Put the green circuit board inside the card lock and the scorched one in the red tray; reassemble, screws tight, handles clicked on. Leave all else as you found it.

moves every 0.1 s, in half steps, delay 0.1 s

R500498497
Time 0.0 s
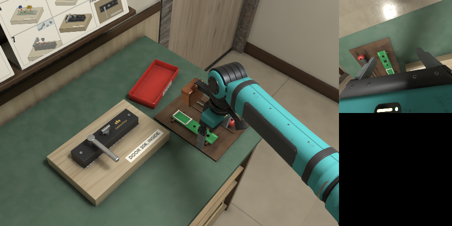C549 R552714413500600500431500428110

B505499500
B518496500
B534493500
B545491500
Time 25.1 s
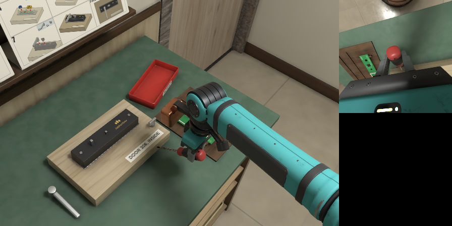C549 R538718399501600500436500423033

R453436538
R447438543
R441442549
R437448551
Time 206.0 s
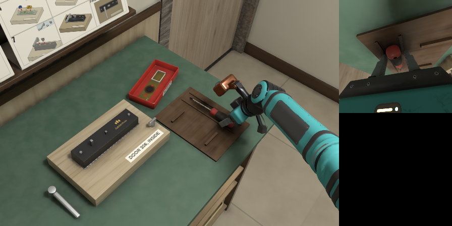C549 R573744456464588531434500425048

R500498497500500500460
R501496498500500500460
R501496498500500500460
R501496498501500498490
R500496497501500498490
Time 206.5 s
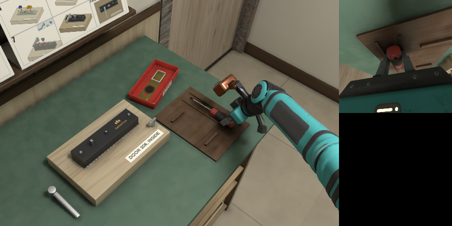C549 R573744456464588531434499425033

R500496497500500500490
hold
hold
hold
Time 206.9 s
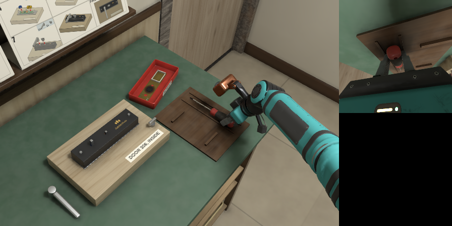C549 R573744456465589530434500425033

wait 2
R500478497
R496458492
R487434473498500496500
R474422450494500491500
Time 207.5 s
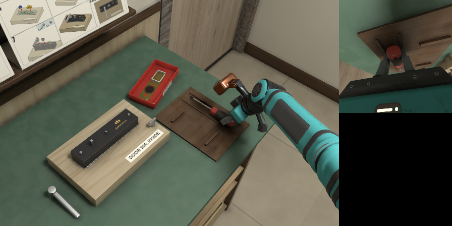C549 R573741456465588530434500425033

R460424425489498487500
R452430406487498483500
R444442396484498481500
R442446392484498481500
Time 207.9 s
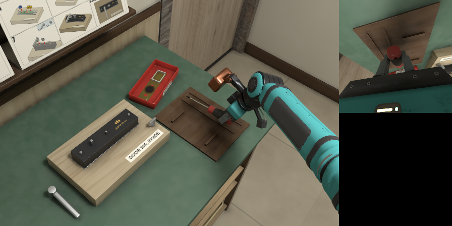C549 R567729445471592526434500425033

R442446389483498483500
R443446390483500483500
R442444389482500480500
R443446390482498480500
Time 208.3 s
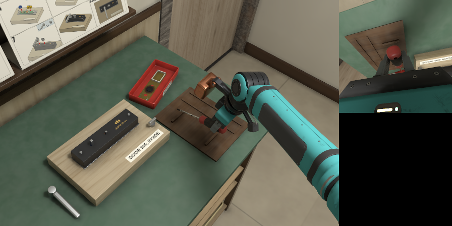C549 R557720427481597517435500424033

R442446389482498480500
R444450393483498483500
R448464404484500484500
R458486421487500488500
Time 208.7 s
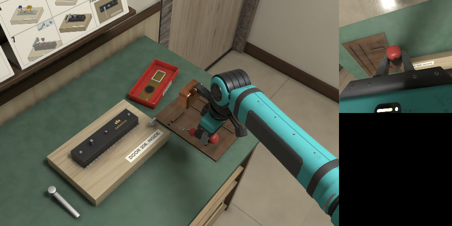C549 R547711409493600507435501424033

R472526443490500490500
R483560466
R493572483
R497562493
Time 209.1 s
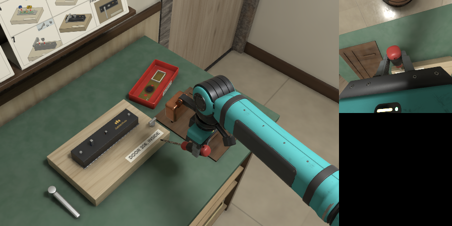C549 R541714398500600501436500424033

R501536496
hold
R501502498
hold
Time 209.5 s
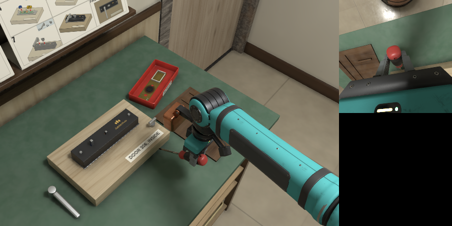C549 R540722397500600500436500424033

hold
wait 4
R498490503500500500505
R493482507
R484470516
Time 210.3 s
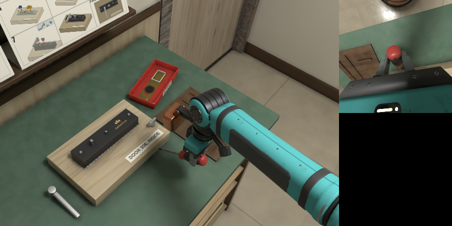C549 R540722397500600500436500424033

R476458520
R467446526
R459438532
R452436539
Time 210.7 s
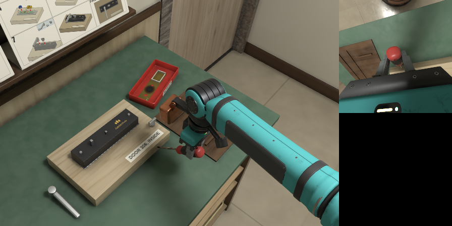C549 R537716401500600500436500424033

R447438543
R439442547
R437448551
R437458551
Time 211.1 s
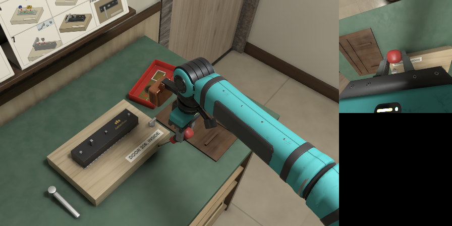C549 R528706408500600500436500424032

R438468549502500501505
R443476545
R450482538
R463488528
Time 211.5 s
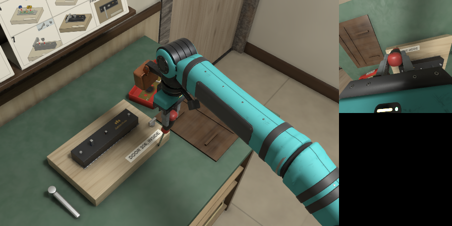C549 R517700417501600500436500424032

R474492519
R487494511
R495496504
hold
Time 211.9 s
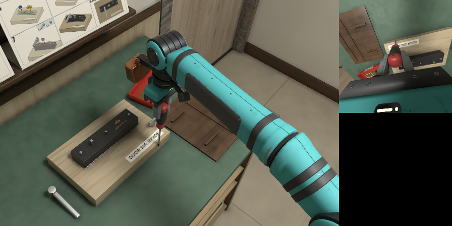C549 R512698421500600500436500424032

hold
R501478498502500501490
R500456500502496501500
R495432504502484501500
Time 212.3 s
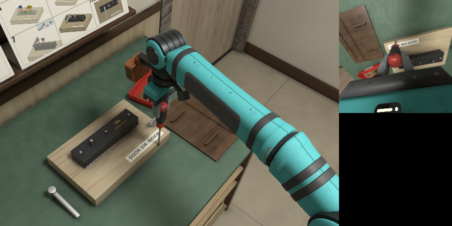C549 R512697422500600500436500423032

R487424508502466501500
R477434515500438500500
R468450524500410500500
R461470531500390500500
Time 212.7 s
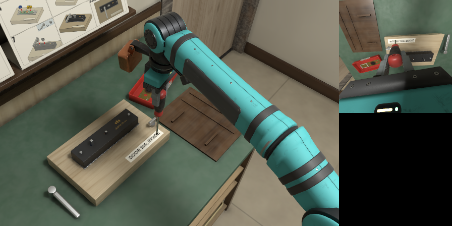C549 R509685424500600501456501410031

R458484534500380500500
R456492535500376500500
R456494535500376500500
R456494535501376498500
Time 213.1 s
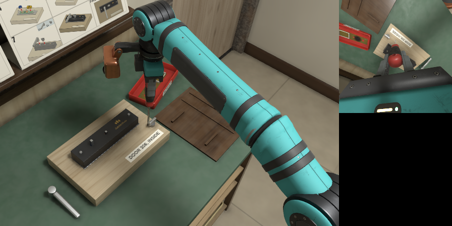C549 R502683430499600500526501403031

R456496535501376498500
R456496535501374498500
R456496535500376500500
R457496533500378500500
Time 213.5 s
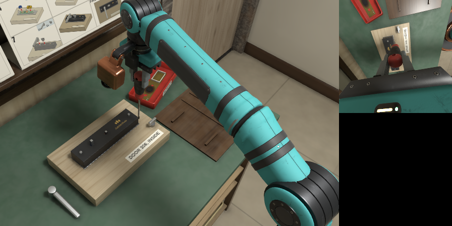C549 R494682436500600501585501447031

R461496531500388500500
R470502525501410498500
R478506516501438498500
R490506507500466500500
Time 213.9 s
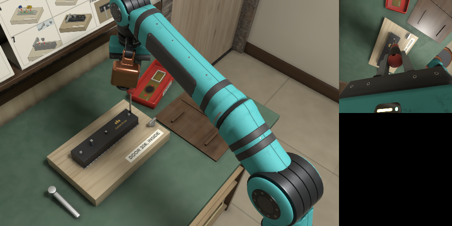C549 R487683442500600500600500506031

hold
R501498498500496500500
hold
hold
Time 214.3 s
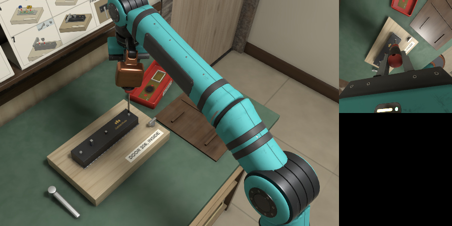C549 R487684443500600500599500517031

R501500498
R502504497
R502510497
R502512497
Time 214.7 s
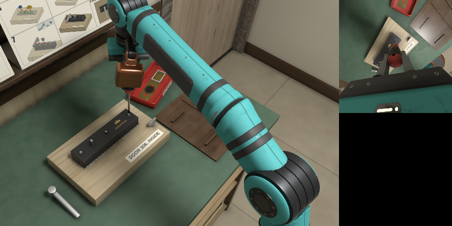C549 R487684443500600500599500516031

R501510498
R501506498
hold
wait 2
R501506498500508500500
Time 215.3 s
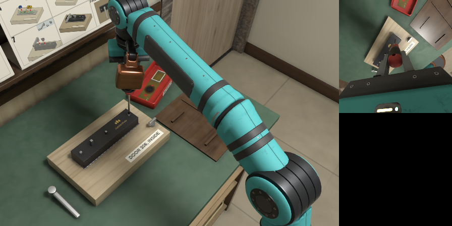C549 R487685442500600500599500516031

R501508498500546500500
R501506498500590500500
R499506502498622499500
R499506502498636499500
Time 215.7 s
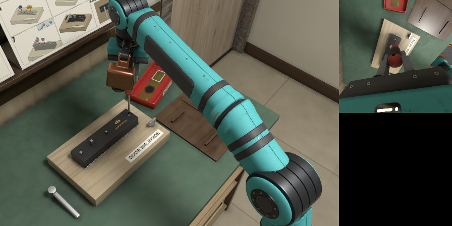C549 R487685442499600500599501485031

R499506502498640499500
R501506498500640500500
R498506499501640498500
R498506499501640498500
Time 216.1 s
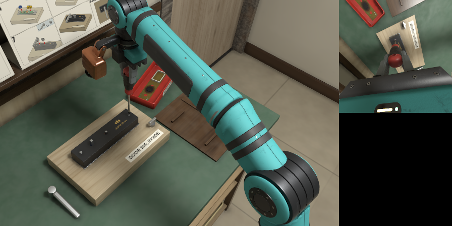C549 R486685443500600499556500417031

R498506499501640498500
R503506500500640500500
R504506498502640501500
R503506500500642500500
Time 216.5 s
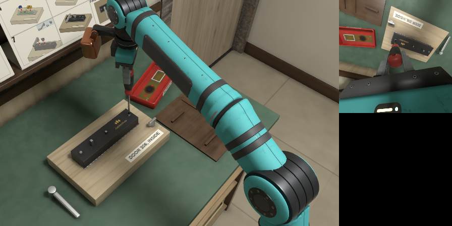C549 R486685443500600500477500403031

R501506498501642498500
R500506500500640497500
R500506500500640497500
R503506500498640499500
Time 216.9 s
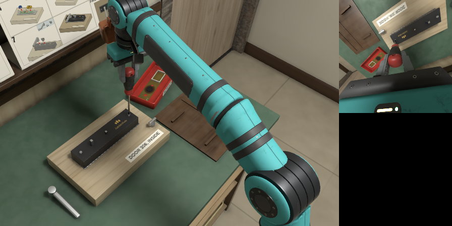C549 R486685443500600500412500452031

R504506498500640500500
R505506496500640500500
R500504497500640497500
R501504498498640499500
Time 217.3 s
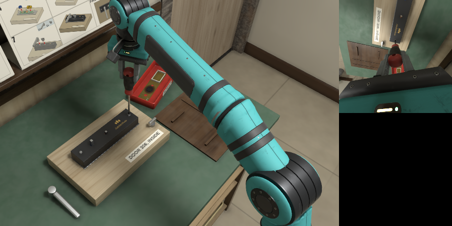C549 R487685443499600500405499532031

R501504498498640499500
R501504498498640499500
R501504498498640499500
R500504497498634499500
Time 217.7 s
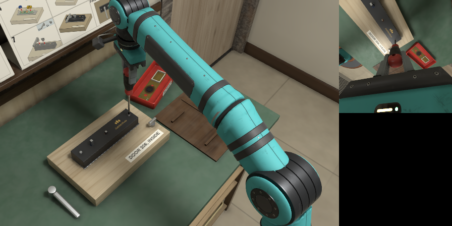C549 R487685443499600500460500592031

R501504496500596500500
hold
hold
R501504498
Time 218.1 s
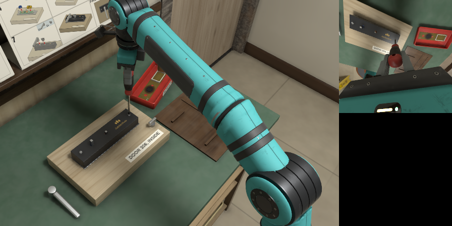C549 R487685443500600501510500599031

hold
hold
R501496498
R499490502498494499500
R499490502498454499500
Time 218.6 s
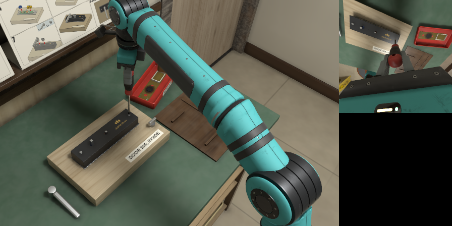C549 R487685443500600500511500599031

R500490500500410500500
R502494497502376501500
R501494498502366501500
R501496498502362501500
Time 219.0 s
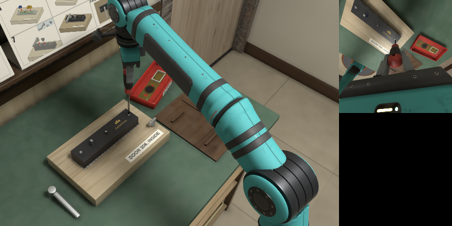C549 R487685443500600499469501595031

R501496498502362501500
R500498497502362501500
R500496497502362501500
R498496499500362500500
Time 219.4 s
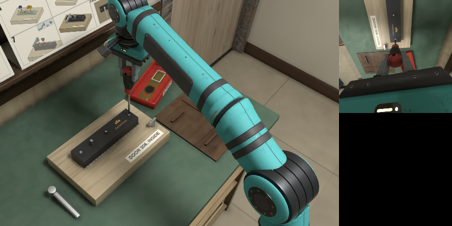C549 R487684443500600500409500542031

R498496499500360500500
R498498499500360500500
R502498494502360501500
R502496494502362501500
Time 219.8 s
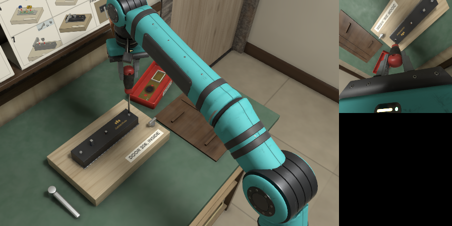C549 R486684443500600500408500461031

R499496494500362500500
R500496497500362500500
R500498497500362500500
R502496497500362500500
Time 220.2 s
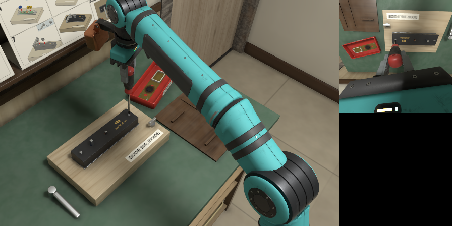C549 R486684443500600500467500406031

R503496495500360500500
R501498498498360499500
R501498498498360499500
R504498498500362500500
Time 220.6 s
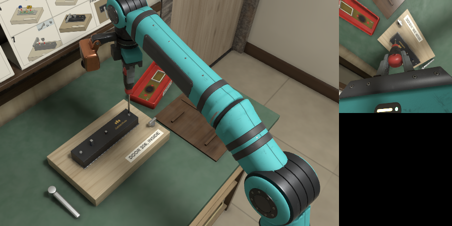C549 R486684442500600500547500412031

R502496497500362500500
R504496498500362500500
R503498500500368500500
R503506500500408500500
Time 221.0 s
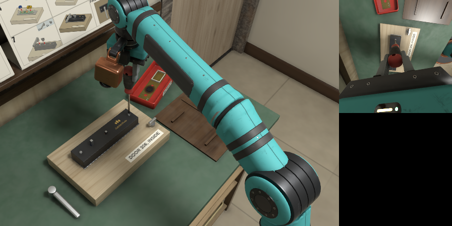C549 R486684442500600500597500475031

R501510496501460498500
R499510494501532498500
R498506496501588498500
R497506500498622499500
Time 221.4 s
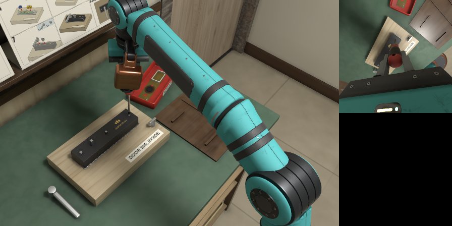C549 R487685442500600500600500509031

R500504500499636502500
R502504501499640502500
R501504498502642501500
R500504500500642500500
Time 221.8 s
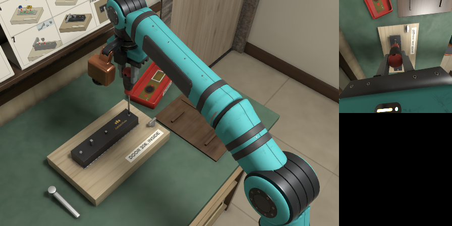C549 R486685442500600500579500438031

R500504500500640500500
R500504500500640500500
R500504500500640500500
R502504501500642500500
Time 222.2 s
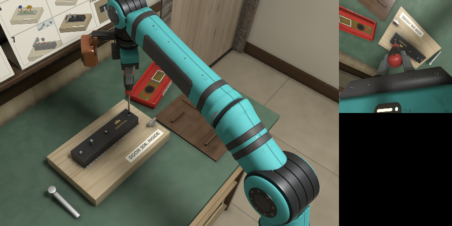C549 R486686443500600500508500400031

R502504501500642500500
R498504499501642498500
R501504498501640498500
R501504498501640498500
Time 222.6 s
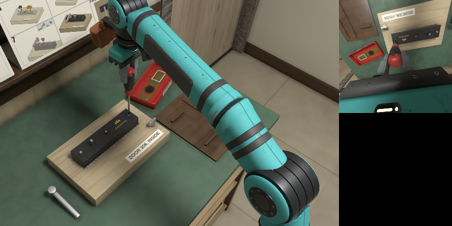C549 R486686443500600499431499427031

R503504500500642500500
R503504500500642500500
R500504497501642498500
R500504497501640498500
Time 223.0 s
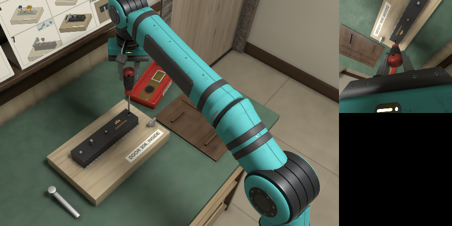C549 R487686443499600500400499502031

R500504497501640498500
R501504498500640500500
R501504498500642500500
R501504498500642500500
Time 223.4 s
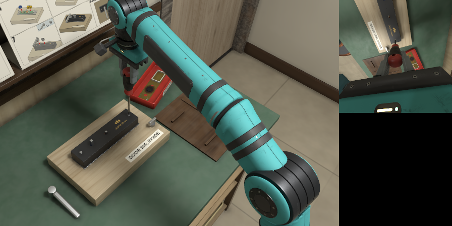C549 R487686443500600500434500575031

R501504498500634500500
R501504498500594500500
R501504498500550500500
R501504498500518500500
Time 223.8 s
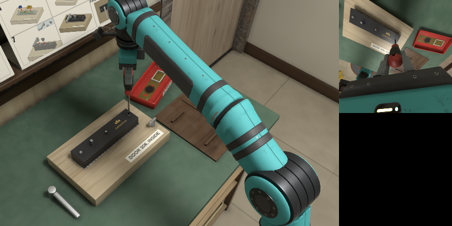C549 R487686443500600500504500600031

hold
hold
hold
R501496498
R501490498500494500500
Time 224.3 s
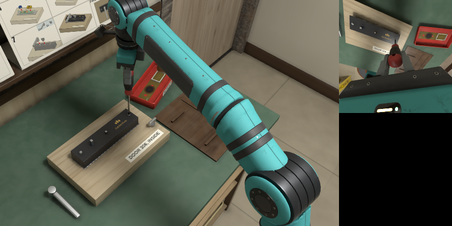C549 R487686443500600500511500599031

R501488498500454500500
R502488497502410501500
R502492497502378501500
R499496502500366500500
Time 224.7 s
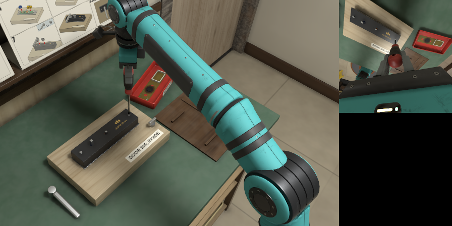C549 R487685443500600500488500599031

R499498502500362500500
R499498502500360500500
R501496496502362501500
R501496496502362501500
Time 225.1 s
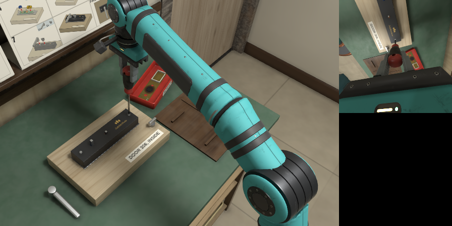C549 R486685443500600499420501560031

R501496496502362501500
R498498499500360500500
R498498499500360500500
R498496496500360500500
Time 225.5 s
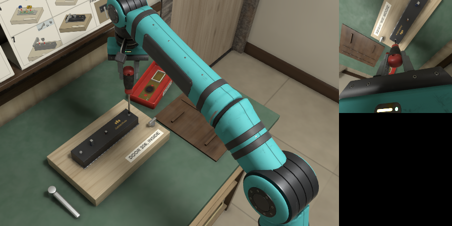C549 R486685443500600500402500481031

R499496494500362500500
R502496497499362502500
R503496500499362502500
R503498500499362502500
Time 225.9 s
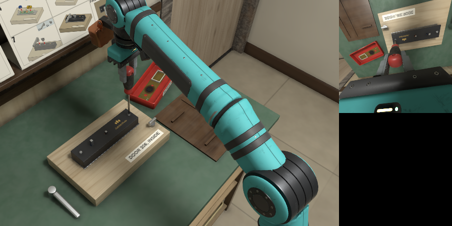C549 R486685443501600500448500415031

R501496496500362500500
R501496496500360500500
R501496496500360500500
R502498497500360500500
